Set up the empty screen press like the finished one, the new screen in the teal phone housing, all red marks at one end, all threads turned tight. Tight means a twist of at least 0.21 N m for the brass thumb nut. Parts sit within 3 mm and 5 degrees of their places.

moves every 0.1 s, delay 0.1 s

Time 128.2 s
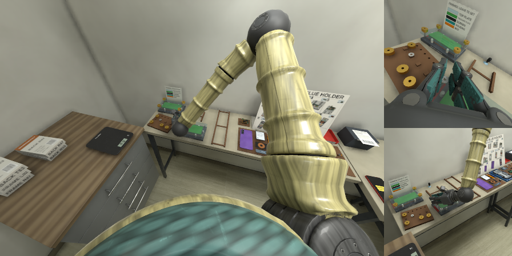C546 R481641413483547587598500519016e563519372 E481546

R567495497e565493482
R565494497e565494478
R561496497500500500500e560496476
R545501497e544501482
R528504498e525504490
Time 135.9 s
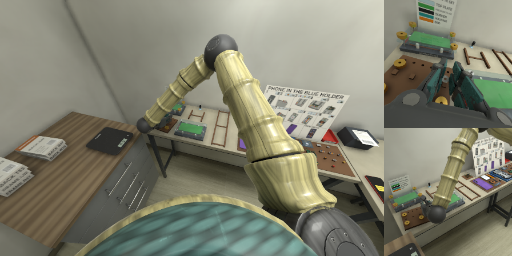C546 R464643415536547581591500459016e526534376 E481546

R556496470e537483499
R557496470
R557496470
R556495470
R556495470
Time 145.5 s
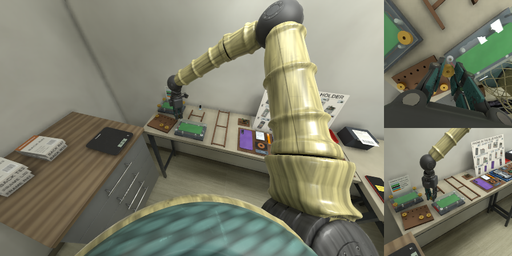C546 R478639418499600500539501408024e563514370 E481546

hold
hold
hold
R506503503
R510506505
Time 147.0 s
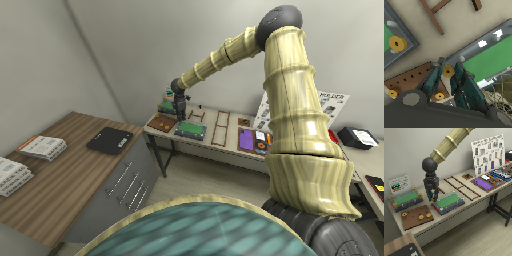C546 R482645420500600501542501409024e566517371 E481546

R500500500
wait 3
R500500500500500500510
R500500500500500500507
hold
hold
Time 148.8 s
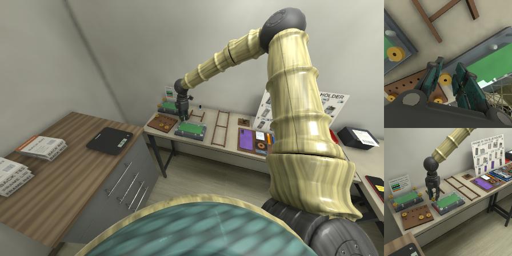C546 R486646422499600500542500409031e568518371 E481546

R468499486500500500500
R481499487
R502499494
R525500505
R531500513
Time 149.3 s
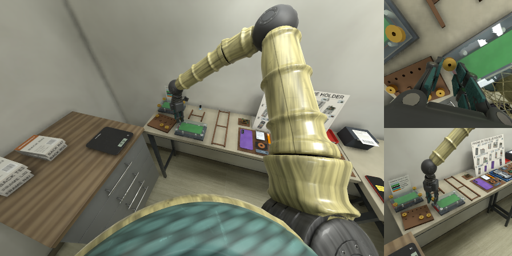C546 R480645418500600500543500410032e563517371 E481546

R519500512
R498499506
R475500494e483501503
R468500486e478499502
R480499487e487497500
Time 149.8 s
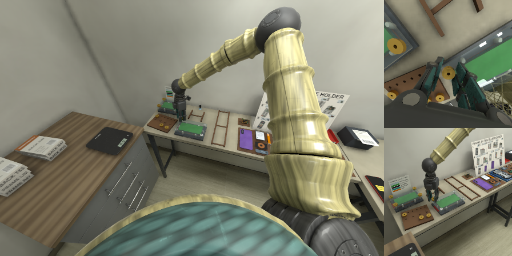C546 R480646420500600500543500410031e565518372 E481546

R502499494
R525500505
R532500513
R520500512
R498500505
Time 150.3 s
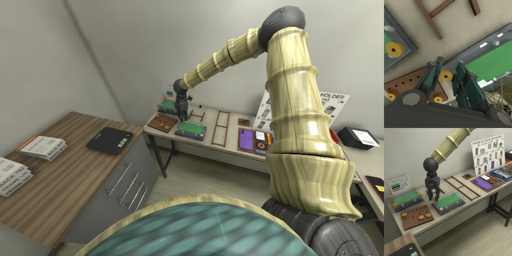C546 R486646421499600500542500409031e568518371 E481546

R475500494e482501503
R469500486e478499502
R482500486
R503499493
R525499506
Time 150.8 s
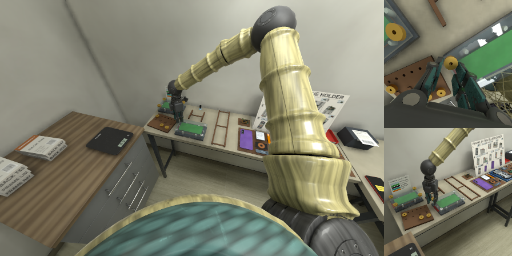C546 R478646417500600500543500410031e563518372 E481546

R532500513
R521500512
R498500506
R475499494e482502503
R468500486
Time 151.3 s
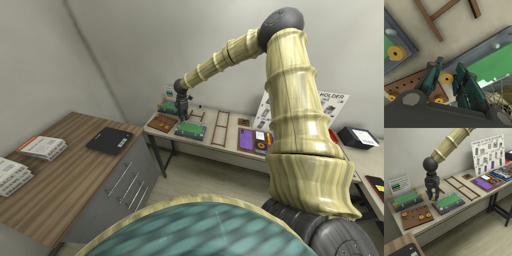C546 R484646422499600500543500409032e567518371 E481546

R481499487
R502499494
R525500505
R532500513
R520500512
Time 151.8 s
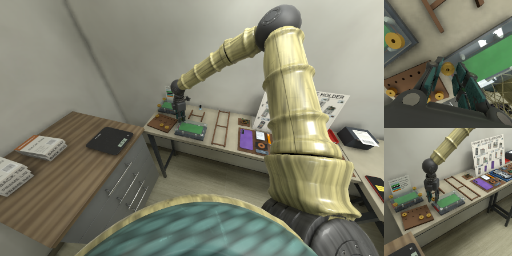C546 R484646420499600500543501410032e565517371 E481546

R498500505e499505503
R475500494e483502503
R469500486e477498501
R482500486
R503499494
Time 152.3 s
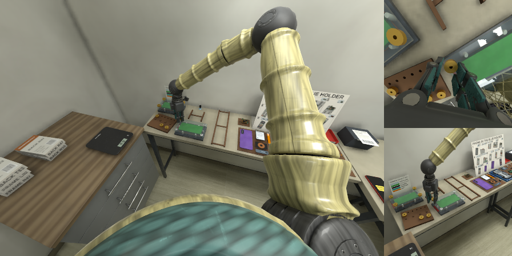C546 R478646418500600500543500410031e563518372 E481546

R525499506
R532500513
R520500513
R498499506
R475499494e483501503
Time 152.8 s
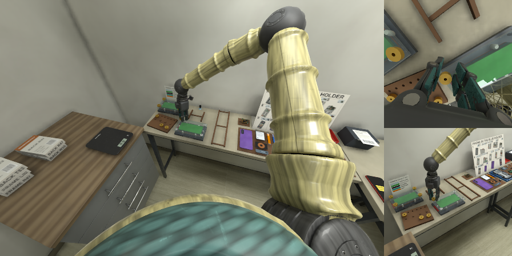C546 R486646422499600500542500409031e568518371 E481546

R468500486e477499502
R479500488e484498501
R492499493
hold
hold
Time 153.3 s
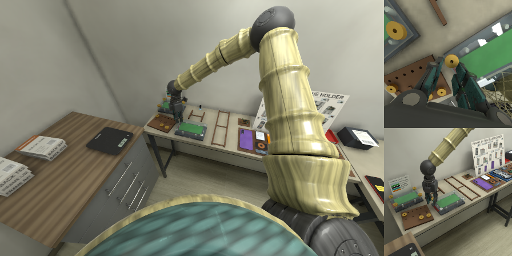C546 R477646418500600500542500409031e561518372 E481546

hold
R499500499
hold
hold
hold
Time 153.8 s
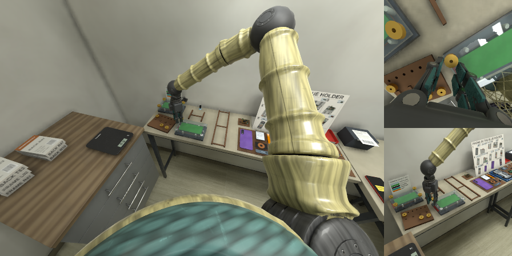C546 R477646418500600500542500409031e561518372 E481546

R500500499
hold
hold
R503499500
R508498500
R519498505
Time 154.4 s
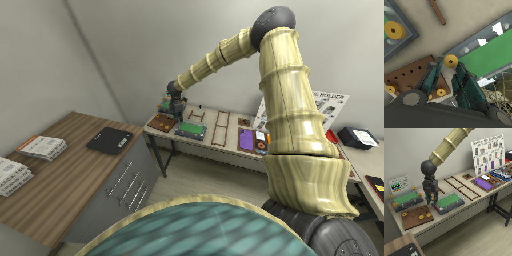C546 R477646417500600500543500409031e562518372 E481546

R527498510
R519498511
R504498509
R485498499
R475500490e482500502
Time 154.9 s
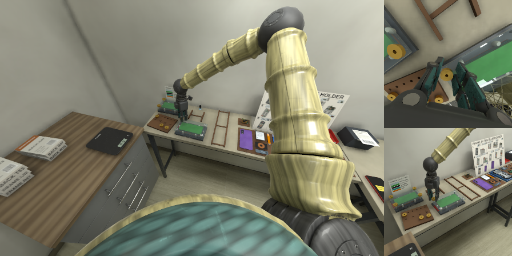C546 R484646422499600500543500409031e567518371 E481546

R482500488e488498500
R498500491e500498499
R516500500e513499498
R525500509e519502499
R519500510e513504500
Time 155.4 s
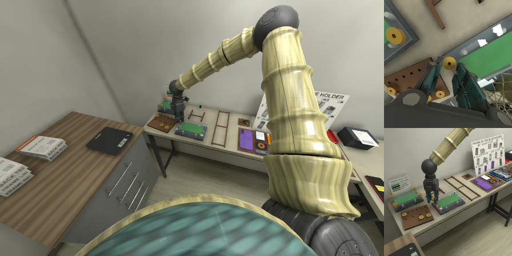C546 R481646419500600500543501410032e565517371 E481546

R503499507e501504502
R485500499
R475500491
R482500488
R497500491
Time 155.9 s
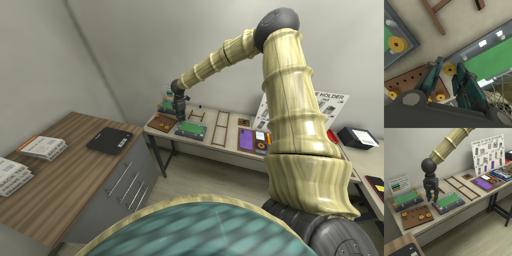C546 R480646420500600500543500409031e563518372 E481546

R516500500
R526500508
R519500510
R503500508e502507503
R485499499e490504503
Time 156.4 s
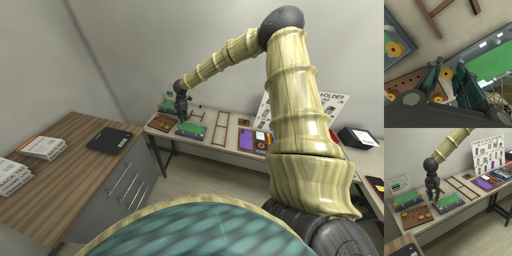C546 R485646421499600500543500410031e567518371 E481546

R475500491e481500502
R480499489
R490499492
R498500496
hold
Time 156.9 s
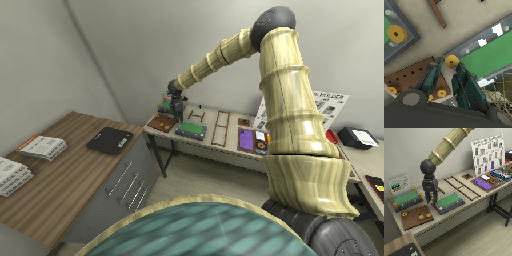C546 R478646418500600500542500409031e562518372 E481546

hold
hold
hold
hold
R504500500
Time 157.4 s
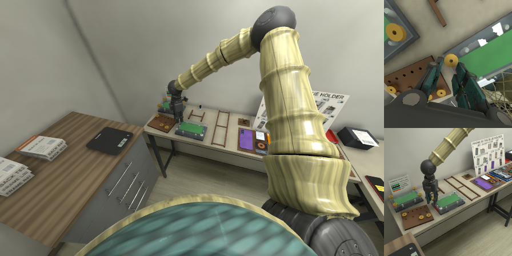C546 R478646418500600500542500409031e562518372 E481546

R507500500
R513499502
R517499505
R511499508
R502500507
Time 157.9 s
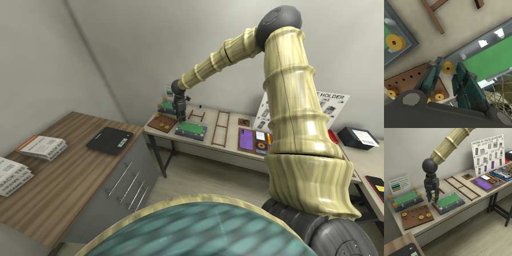C546 R483646420499600500543500410031e565517371 E481546

R490500502500500499500
R484500495
R486500493e493501501
R494499495e500501500
R499499497e501500500
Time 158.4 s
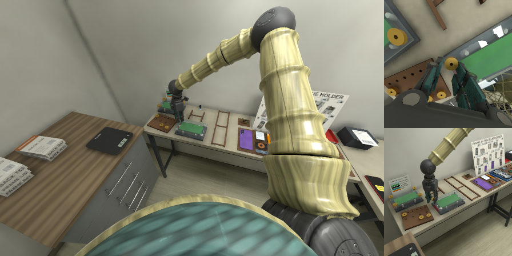C546 R479646419501600500543500410031e562518372 E481546

Re500499500
R499500499
hold
hold
hold
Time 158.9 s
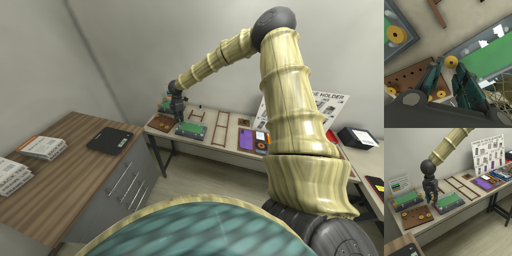C546 R478646419500600500543500410031e562518372 E481546

R500500502
R502500505
R510500508
R518499510
R516499505
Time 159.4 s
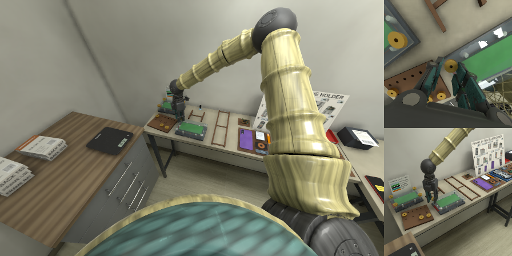C546 R481646421500600500543500410031e564519372 E481546

R508500497
R493500490
R483499489
R483499493
R490499497
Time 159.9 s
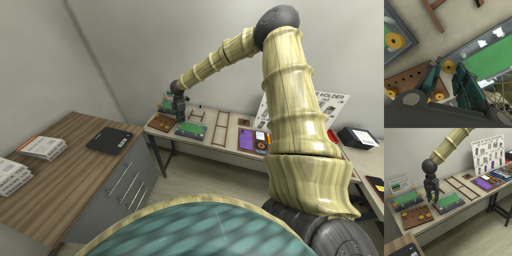C546 R480646419500600500543500410031e564517371 E481546

R496499500
hold
hold
hold
hold
hold
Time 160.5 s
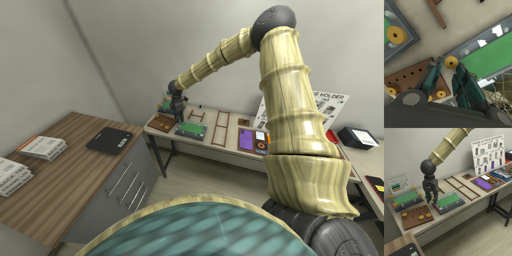C546 R478646419500600500543500410031e562517372 E481546

R497490501500499500500e504499499
R490481504500496500500
R471485513500487500500
R451494522500477500503
R440506526500473500500
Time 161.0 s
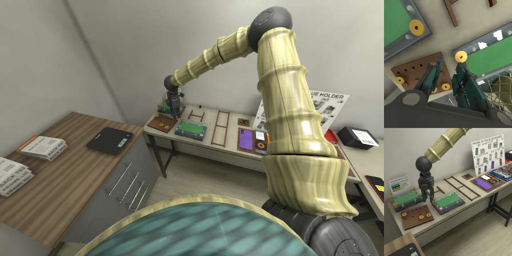C546 R470640423500600500554500416031e559518373 E481546

R438508527500472500500e453538514
R440507526500472501500
R444507524500474501500
R458511518501481501500
R475513510501488501500
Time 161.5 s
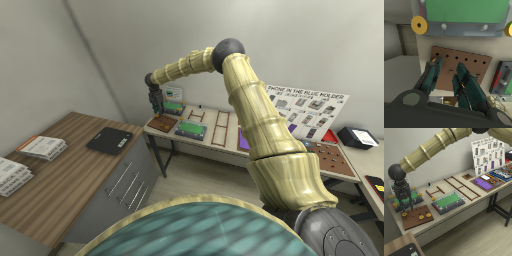C546 R439644436500600499588499452034e534537378 E481546

R490508504
R498503501
R500501500501500500500
hold
hold
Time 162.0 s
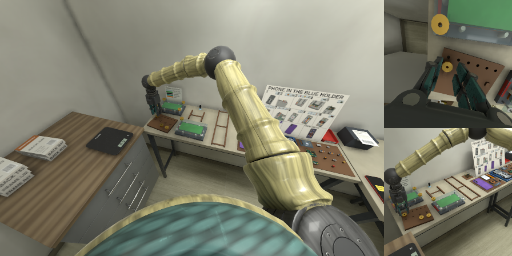C546 R435647438500600500591500458034e528543378 E481546

hold
R499507499
R498514498
R499518499
R500514500
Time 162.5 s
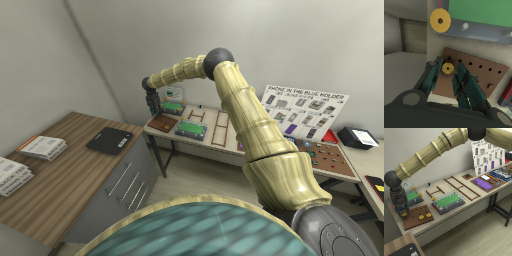C546 R435651437500600500591500458034e527545379 E481546

R500508500
Re502504501
hold
hold
hold
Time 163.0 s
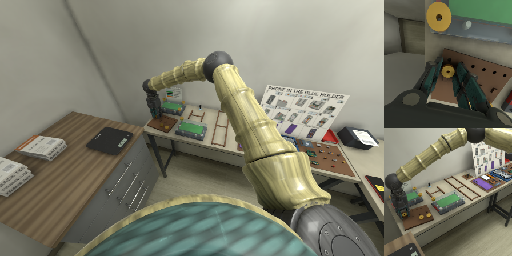C546 R435654437500600500591500458034e526547379 E481546

R500499499500500500466
hold
R500500500
hold
hold
